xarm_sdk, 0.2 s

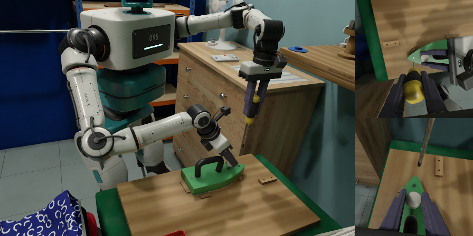R 502 29 804, 32 52 -79, 85 -52 0, 31. L 525 64 1000, -1 0 -100, -53 -85 0, 29. Base. Camera 762 -738 1395, -48 73 -49, 81 58 7
right.set_servo_cartesian([502.3, 28.6, 804.2, -179.6, -37.6, 58.2])
right.set_gripper_position(205)
left.set_servo_cartesian([525.2, 63.6, 1000.3, -180.0, 0.4, -32.0])
left.set_gripper_position(192)
base.move(0.0, 0.0, 0.0)

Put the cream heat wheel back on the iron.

right.set_servo_cartesian([502.5, 27.7, 798.9, -179.7, -37.7, 58.1])
right.set_gripper_position(3)
left.set_servo_cartesian([525.1, 63.5, 1000.6, -180.0, 0.4, -32.0])
left.set_gripper_position(0)
